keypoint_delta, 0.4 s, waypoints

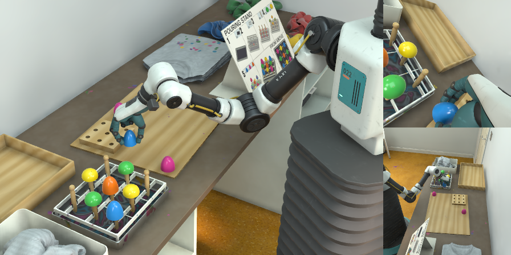R -178 909 1296, 1 100 -1, -100 1 3, 31, tips 15 22 124, 24 67 125, 7 69 125, -10 42 56, -22 42 51. Base. Camera 1025, 0 56 83, 100 0 0

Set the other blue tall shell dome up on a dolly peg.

R443487433483500507513499497t501511498i499495499m500495498r500500500l500500500 B500500500
